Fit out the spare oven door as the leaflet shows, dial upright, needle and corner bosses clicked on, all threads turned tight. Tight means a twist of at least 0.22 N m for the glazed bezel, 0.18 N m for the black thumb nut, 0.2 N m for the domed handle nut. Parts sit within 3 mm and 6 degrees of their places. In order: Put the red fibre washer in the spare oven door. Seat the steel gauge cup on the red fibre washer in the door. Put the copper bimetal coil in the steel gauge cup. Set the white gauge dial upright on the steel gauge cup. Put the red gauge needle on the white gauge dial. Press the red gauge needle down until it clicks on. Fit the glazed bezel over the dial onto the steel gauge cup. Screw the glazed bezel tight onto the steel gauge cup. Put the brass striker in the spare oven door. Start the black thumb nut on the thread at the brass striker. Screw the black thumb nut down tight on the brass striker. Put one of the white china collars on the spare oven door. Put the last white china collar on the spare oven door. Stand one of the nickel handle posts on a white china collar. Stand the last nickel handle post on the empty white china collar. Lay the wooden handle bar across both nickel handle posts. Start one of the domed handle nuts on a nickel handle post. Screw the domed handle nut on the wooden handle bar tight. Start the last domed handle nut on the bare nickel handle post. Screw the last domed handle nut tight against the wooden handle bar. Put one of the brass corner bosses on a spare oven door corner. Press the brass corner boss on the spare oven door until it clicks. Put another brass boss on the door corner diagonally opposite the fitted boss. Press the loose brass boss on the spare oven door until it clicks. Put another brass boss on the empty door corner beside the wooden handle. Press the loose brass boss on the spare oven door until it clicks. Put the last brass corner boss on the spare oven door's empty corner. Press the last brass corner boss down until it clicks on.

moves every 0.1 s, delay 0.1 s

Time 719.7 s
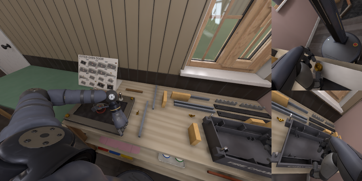C542 R626605271500600500561500580018t517524606i517570607m507544574r490540566l479539560e625579175 L476641314500600500453500588018t516476607i517430608m506457570r490459560l478460555e396573316 E528542

Lr500500504l500500502
Lm500499502r500500502
Lr500500502l501500501
Lt500497500i500503500l501501502
Lt500489500i501511500
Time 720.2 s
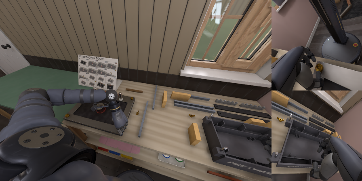C542 R626605271500600500561500580018t517524606i517570607m507544574r490540566l479539560e625579175 L476640314500600500453500588019t517476607i517430608m506456574r490460566l478460558e395572316 E528542

Lt500494498i501506498m500500499r500499499l500501500
Lt500501500i500501500m500501500r500499500l500500501
Lt500501500i500503500
Lm500500501
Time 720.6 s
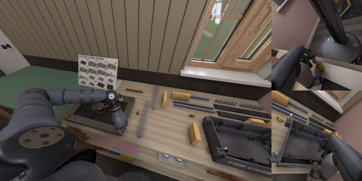C542 R626605271500600500561500580018t517524606i517570607m507544574r490540566l479539560e625579175 L476640314500600500453500588010t517471606i518436607m506457574r490459566l478461559e395572316 E528542

Lt500496500
Lt500495500
Lt501491496i501508496m500500499r500500499l501500499
Lt501500500i500501500m499500500r500501500
